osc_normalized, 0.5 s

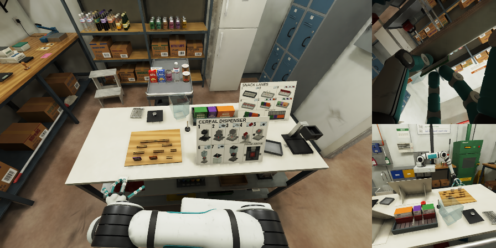R 281 576 4, 96 13 -24, 24 3 97, 15, tips 0 -16 147, 111 -36 131, 9 12 146, -9 13 147, -113 -37 129. Base. Camera 17 196 854, 65 4 -76, 7 -100 0

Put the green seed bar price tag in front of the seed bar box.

[0.000, 0.000, 0.000, 0.000, 0.000, 0.000, 0.97, 0.000, 0.052, 0.006, 0.000, 0.000, 0.000, -0.029, -0.036, 0.005, 0.022, -0.028, 0.003, 0.000, 0.000, 0.000, 0.000, 0.000, 0.000]
